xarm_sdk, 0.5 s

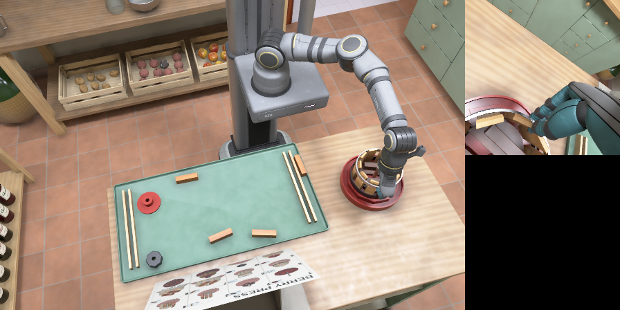R 566 190 116, -34 12 -93, 87 -34 -36, 0, tips 13 30 106, 20 42 105, 7 44 106. Base. Camera 942 -305 1128, -51 8 -85, 24 97 -5
arm.set_servo_cartesian([565.6, 189.9, 115.5, -159.0, 0.9, 69.1])
arm.set_gripper_position(5)
arm.move_thumb(13.4, 29.7, 105.5)
arm.move_index(20.1, 42.1, 105.5)
arm.move_middle(7.1, 43.6, 106.0)
base.move(0.0, 0.0, 0.0)

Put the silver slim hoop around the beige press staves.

arm.set_servo_cartesian([565.3, 189.8, 114.9, -158.9, 0.9, 69.1])
arm.set_gripper_position(170)
arm.move_thumb(12.6, 23.8, 104.0)
arm.move_index(20.1, 53.6, 106.3)
arm.move_middle(5.9, 51.3, 105.3)
